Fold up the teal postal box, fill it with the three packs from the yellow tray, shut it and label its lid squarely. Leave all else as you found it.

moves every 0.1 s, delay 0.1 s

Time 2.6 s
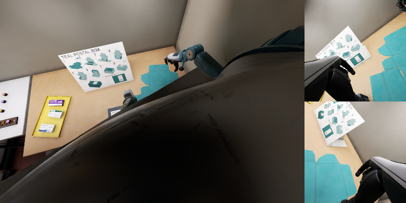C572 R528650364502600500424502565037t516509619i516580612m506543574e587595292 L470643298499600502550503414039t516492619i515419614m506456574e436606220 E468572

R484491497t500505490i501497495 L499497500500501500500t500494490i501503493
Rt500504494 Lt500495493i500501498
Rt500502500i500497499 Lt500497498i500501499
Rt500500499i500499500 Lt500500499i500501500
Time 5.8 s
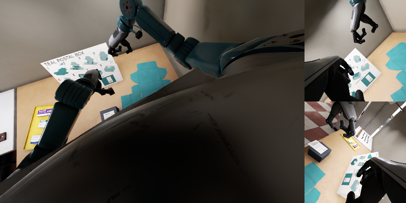C572 R460613353506600502404506474027t516517607i516577608m506544574e537583326 L439613307496599511533512406028t516482606i516424607m506456574e410595223 E468572

B466498430
B467498432
B469498437
B473499444
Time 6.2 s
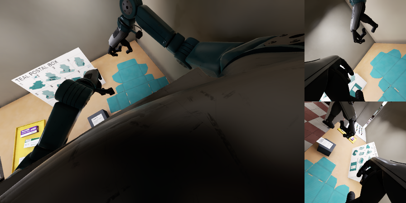C572 R460613353506600502404506474027t516517607i516577608m506544574e534583328 L439613308496599512533512406028t516482606i516424607m506456574e409595222 E468572

B479499455
B485499468
B492499482
hold
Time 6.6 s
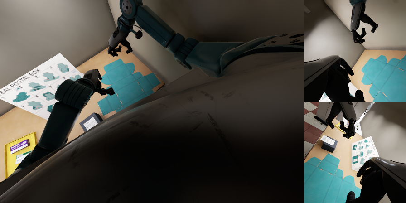C572 R460612353506600502404506474027t516517607i516577608m506544574e537583327 L439613308496599512533512406028t516482606i516424607m506456574e410595223 E468572

hold
hold
hold
hold
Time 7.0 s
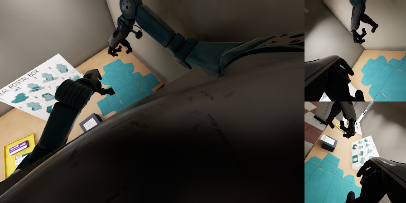C572 R460613353506600502404506474027t516517607i516577608m506544574e537583326 L440613308496599512533512406028t516482606i516424607m506456574e410595223 E468572

hold
hold
hold
R500501500 L500501500
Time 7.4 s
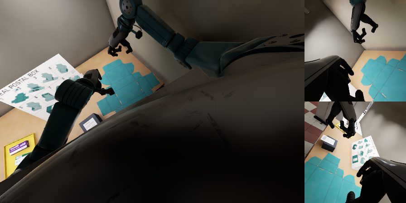C572 R460613353506600502404506474027t516517607i516577608m506544574e537583326 L440613308496599512533512406028t516482606i516424607m506456574e410595223 E468572

R500504500e501504501 L500504500e504507499
R500509500e501509501 L500509500e508515498
R500514500e501514502 L500514500e509521498
R500518500e501518502 L500518500e509525498
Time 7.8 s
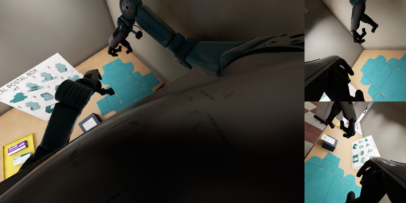C572 R460613353506600502404506474027t516517607i516577608m506544574e537582327 L440613307496599512533512406028t516482606i516424607m506456574e413597222 E468572

R500523500e501521501 L500523500e508527497
R500527500e502523500 L500527500e509527496
R500526500e502522500 L500526500e508526496
R500523500e501521501 L501523500e506525498
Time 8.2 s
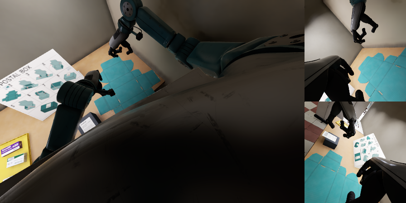C572 R460615352506600502404506474027t516517607i516577608m506544574e538583326 L440615307496599512533512406028t516482606i516424607m506456574e417600220 E468572

R500521500e501521502 L500521500e504524500
R500521500e501522502 L500521500e504524500
R500522500e501522501 L500522500e505524499
R500520500e500521501 L500520500e504523500
